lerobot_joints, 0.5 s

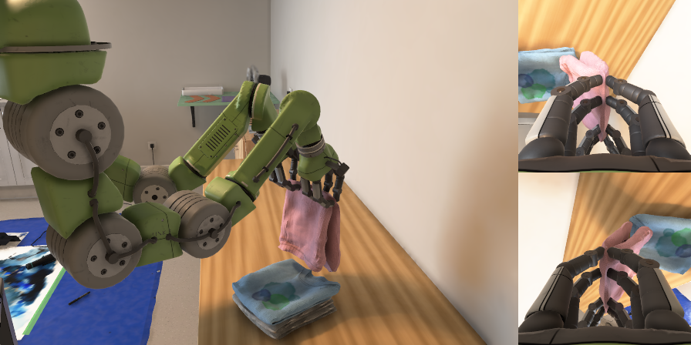R joints -15 5 63 60 139 123 -37, 629 -49 308, 45 14 -88, -87 -13 -47, 0, tips 19 -5 147, 18 11 146, -18 9 146, -18 -10 147. L joints -18 15 36 86 115 141 -35, 612 66 310, 48 1 -88, 87 13 47, 1, tips 17 7 146, 18 -9 145, -18 -10 145, -18 9 147. Torso joints 786. Base. Camera 54 -750 688, 46 82 -34, 87 -49 -1
{"right_j1.pos": -14.7, "right_j2.pos": 4.9, "right_j3.pos": 62.9, "right_j4.pos": 59.5, "right_j5.pos": 138.6, "right_j6.pos": 123.1, "right_j7.pos": -37.2, "right_grip.pos": 0, "right_thumb_x.pos": 18.9, "right_thumb_y.pos": -5.3, "right_thumb_z.pos": 147.0, "right_index_x.pos": 18.4, "right_index_y.pos": 11.2, "right_index_z.pos": 145.5, "right_middle_x.pos": -18.4, "right_middle_y.pos": 8.8, "right_middle_z.pos": 146.5, "right_ring_x.pos": -18.4, "right_ring_y.pos": -10.3, "right_ring_z.pos": 147.0, "left_j1.pos": -18.1, "left_j2.pos": 15.0, "left_j3.pos": 36.2, "left_j4.pos": 85.9, "left_j5.pos": 115.3, "left_j6.pos": 141.5, "left_j7.pos": -34.7, "left_grip.pos": 1, "left_thumb_x.pos": 17.4, "left_thumb_y.pos": 7.2, "left_thumb_z.pos": 145.9, "left_index_x.pos": 18.4, "left_index_y.pos": -9.5, "left_index_z.pos": 145.2, "left_middle_x.pos": -18.4, "left_middle_y.pos": -9.9, "left_middle_z.pos": 145.3, "left_ring_x.pos": -18.4, "left_ring_y.pos": 8.6, "left_ring_z.pos": 146.5, "t1.pos": 786.5, "forward.pos": 0.0, "left.pos": 0.0, "turn_left.pos": 0.0}

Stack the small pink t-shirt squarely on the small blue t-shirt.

{"right_j1.pos": -13.8, "right_j2.pos": 12.3, "right_j3.pos": 54.6, "right_j4.pos": 55.2, "right_j5.pos": 143.7, "right_j6.pos": 114.7, "right_j7.pos": -33.5, "right_grip.pos": 0, "right_thumb_x.pos": 18.2, "right_thumb_y.pos": 16.7, "right_thumb_z.pos": 134.5, "right_index_x.pos": 18.4, "right_index_y.pos": -17.3, "right_index_z.pos": 130.3, "right_middle_x.pos": -18.4, "right_middle_y.pos": -21.1, "right_middle_z.pos": 129.3, "right_ring_x.pos": -18.4, "right_ring_y.pos": 20.7, "right_ring_z.pos": 128.9, "left_j1.pos": -16.4, "left_j2.pos": 21.4, "left_j3.pos": 27.8, "left_j4.pos": 82.2, "left_j5.pos": 124.3, "left_j6.pos": 130.9, "left_j7.pos": -27.3, "left_grip.pos": 0, "left_thumb_x.pos": 18.3, "left_thumb_y.pos": -11.3, "left_thumb_z.pos": 136.0, "left_index_x.pos": 18.4, "left_index_y.pos": 16.2, "left_index_z.pos": 131.0, "left_middle_x.pos": -18.4, "left_middle_y.pos": 17.1, "left_middle_z.pos": 130.2, "left_ring_x.pos": -18.4, "left_ring_y.pos": -20.1, "left_ring_z.pos": 129.8, "t1.pos": 786.5, "forward.pos": 0.0, "left.pos": 0.0, "turn_left.pos": 0.0}
